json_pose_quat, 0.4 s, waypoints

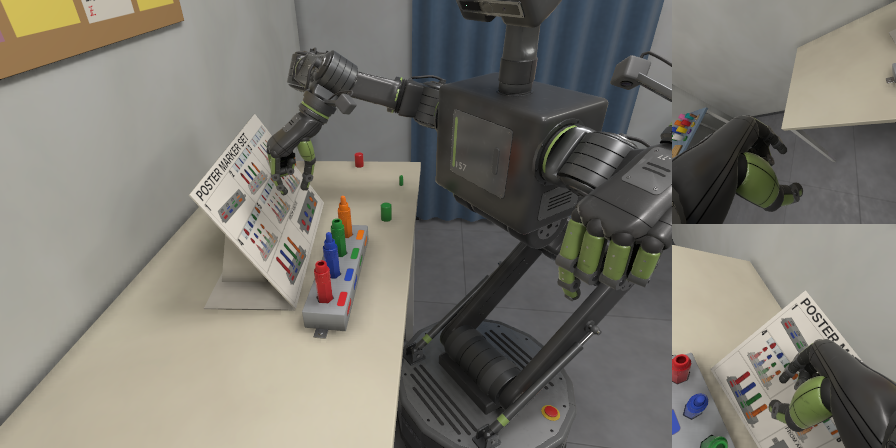R 464 -104 214, 3 1 -100, 99 -12 3, 14, tips 15 27 124, 15 67 126, 7 44 71, -10 39 65, -22 40 58. L 340 430 301, 0 0 -100, -100 9 0, 27, tips 15 -17 125, 15 -75 125, 6 -44 74, -10 -41 66, -21 -39 59. Base. Camera 700 627 599, -34 -78 -53, -89 44 -8
{"right": {"position": [0.464, -0.104, 0.214], "rotation": [0.006, 0.750, 0.662, 0.015], "gripper": 0.014, "thumb": [0.015, 0.027, 0.124], "index": [0.015, 0.067, 0.126], "middle": [0.007, 0.044, 0.071], "ring": [-0.010, 0.039, 0.065], "little": [-0.022, 0.040, 0.058]}, "left": {"position": [0.340, 0.430, 0.301], "rotation": [0.003, 0.676, -0.737, 0.000], "gripper": 0.027, "thumb": [0.015, -0.017, 0.125], "index": [0.015, -0.075, 0.125], "middle": [0.006, -0.044, 0.074], "ring": [-0.010, -0.041, 0.066], "little": [-0.021, -0.039, 0.059]}, "base": [0.000, 0.000, 0.000]}

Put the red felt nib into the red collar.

{"right": {"position": [0.468, -0.234, 0.276], "rotation": [0.009, 0.750, 0.661, 0.013], "thumb": [0.015, 0.026, 0.124], "middle": [0.007, 0.044, 0.074], "ring": [-0.010, 0.040, 0.065], "little": [-0.021, 0.039, 0.059]}, "left": {"position": [0.340, 0.431, 0.301], "index": [0.015, -0.076, 0.125], "ring": [-0.010, -0.041, 0.065]}}
